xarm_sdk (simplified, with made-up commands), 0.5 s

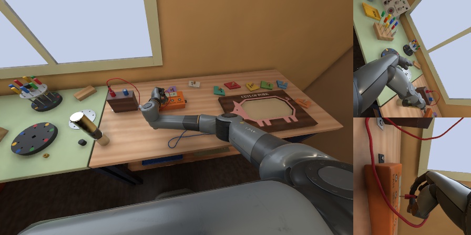R 678 -28 92, 50 -71 -49, 87 42 27, 1, tips 17 32 108, 25 54 109, 6 45 63, -14 43 56. L 322 515 357, 77 -61 -18, -50 -76 41, 96, tips 17 13 122, 29 -106 124, 6 -107 125, -18 -107 121. Base. Head -9 53. Camera 124 -11 602, 59 -9 -80, -16 -99 0
right.set_servo_cartesian([678.3, -27.7, 91.9, 151.6, 55.9, 91.7])
right.set_gripper_position(7)
right.move_thumb(16.5, 32.2, 107.6)
right.move_index(24.6, 54.1, 109.2)
right.move_middle(5.6, 45.0, 63.1)
right.move_ring(-13.5, 42.5, 56.1)
left.set_servo_cartesian([322.3, 514.9, 357.4, 113.3, -63.2, 30.6])
left.set_gripper_position(850)
left.move_thumb(16.9, 12.6, 122.0)
left.move_index(29.1, -105.9, 123.5)
left.move_middle(5.6, -106.9, 124.6)
left.move_ring(-18.0, -107.0, 121.0)
base.move(0.0, 0.0, 0.0)
head.move(-9.0, 53.4)

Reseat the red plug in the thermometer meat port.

right.set_servo_cartesian([681.5, -26.5, 85.3, 151.5, 55.9, 91.6])
right.set_gripper_position(0)
right.move_thumb(18.3, 36.9, 105.5)
right.move_index(24.6, 49.0, 106.1)
right.move_middle(5.6, 45.0, 63.0)
right.move_ring(-13.4, 42.6, 55.9)
left.set_servo_cartesian([321.8, 514.5, 357.8, 113.3, -63.3, 30.6])
base.move(0.1, 0.0, 0.0)
